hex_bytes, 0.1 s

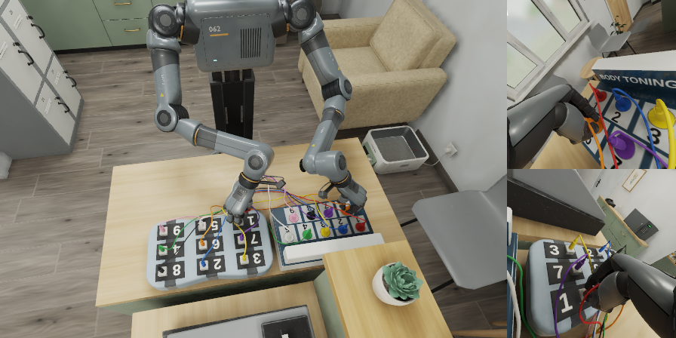R -21 843 357, -2 100 -3, -61 -3 -79, 1, tips 17 40 122, 25 59 125, 6 57 124, -14 43 56. L 342 852 395, 2 100 -1, -93 2 36, 1, tips 16 -39 122, 24 -56 125, 6 -58 124, -14 -43 57. Base. Camera 945, 2 84 54, 100 -3 0

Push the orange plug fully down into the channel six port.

7FD7FA7C8800800800FFF800800800800800800800800800800800800800800800800800800FFF800800800800800800800800800800800800800800800
